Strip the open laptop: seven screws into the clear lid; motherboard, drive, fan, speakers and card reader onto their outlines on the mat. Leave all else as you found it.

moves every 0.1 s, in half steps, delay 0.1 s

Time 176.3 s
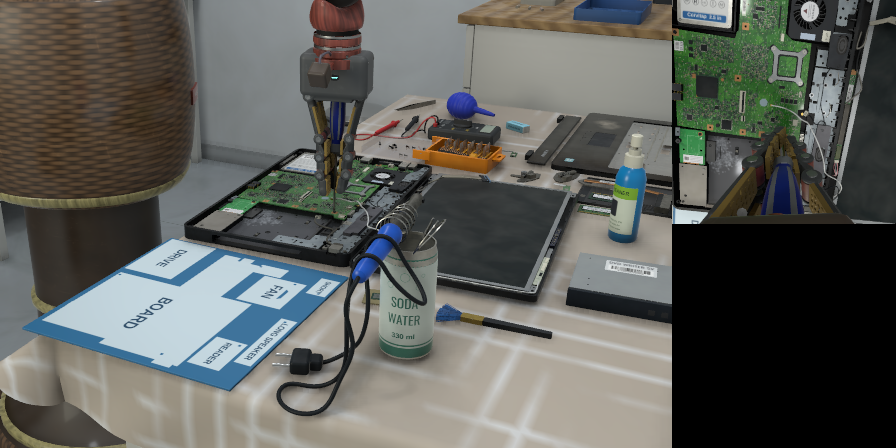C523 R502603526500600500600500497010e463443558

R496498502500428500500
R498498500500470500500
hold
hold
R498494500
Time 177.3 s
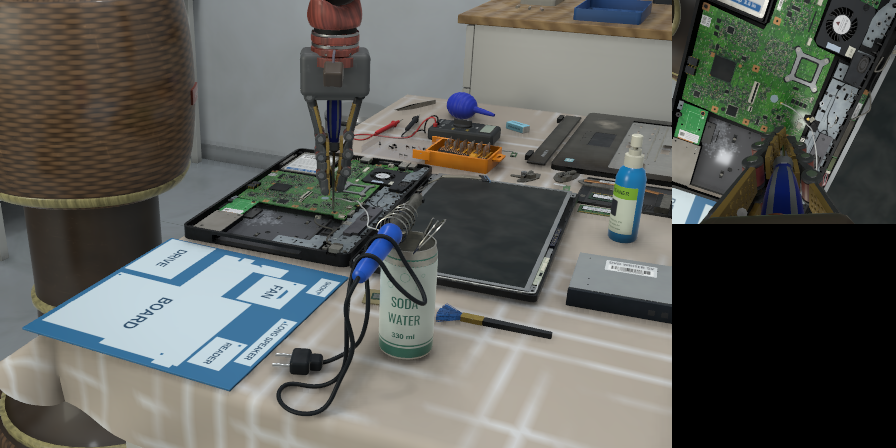C523 R502603526500600500598500482010e462442558

R502496500500610500500
R502496498500610502500
R500496498498610502500
R500496498498610500500
R498498500498610500500
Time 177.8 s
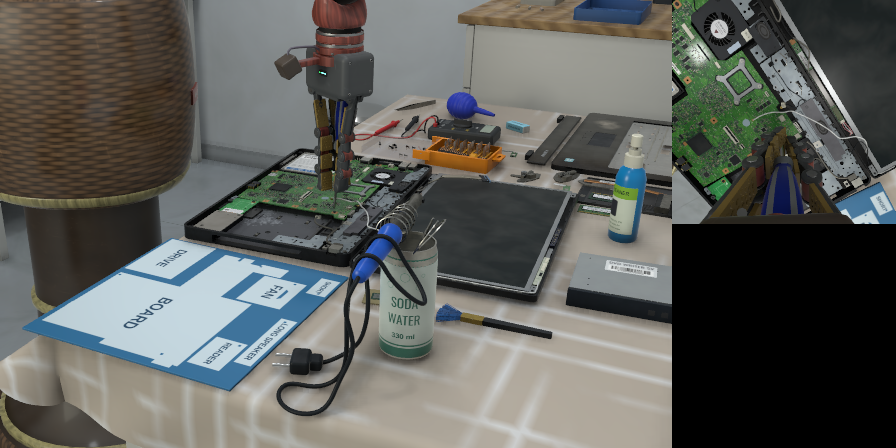C523 R503603525500600500542500409010e463442558

R498496498500612500500
R498496498500612500500
R498496498500610500500
R496498500500610500500
R496498500500610500500
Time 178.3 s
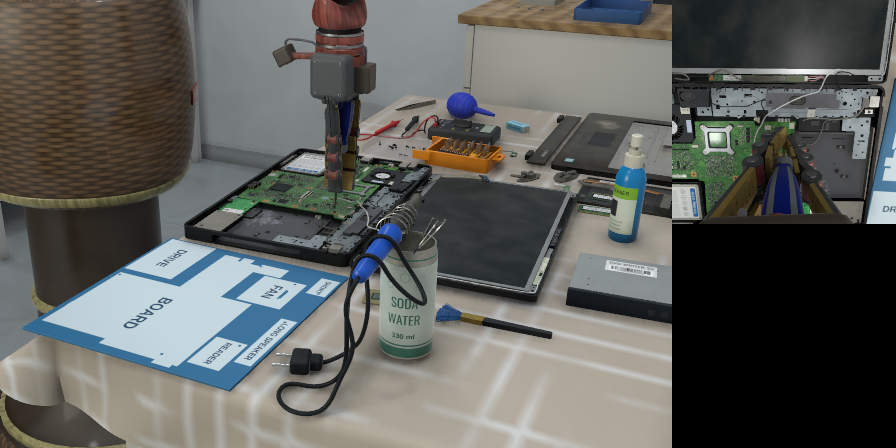C523 R503603524499600500457500410010e462443557

R496496500498610500500
R496496498498610500500
R494496500498610500500
R494496500500612500500
R494496502500612500500
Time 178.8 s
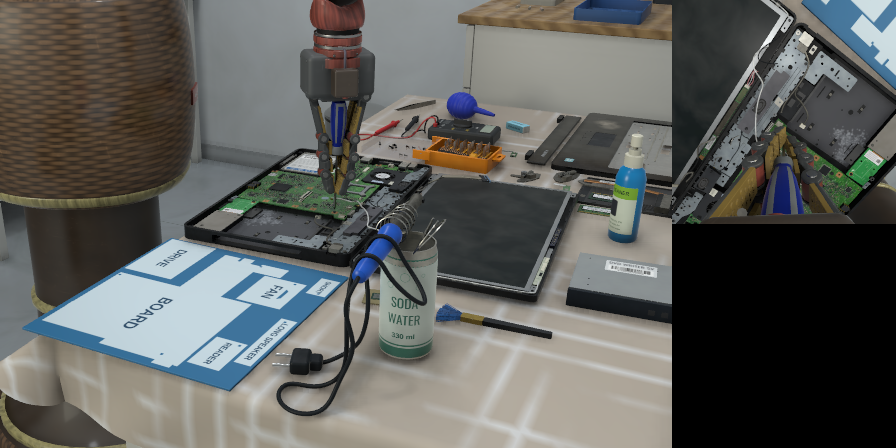C523 R502603524500600500400500493010e462443557

R496496502500610500500
R496496504498610500500
R496496504498610500500
R494496504498610500500
R496496504500610500500
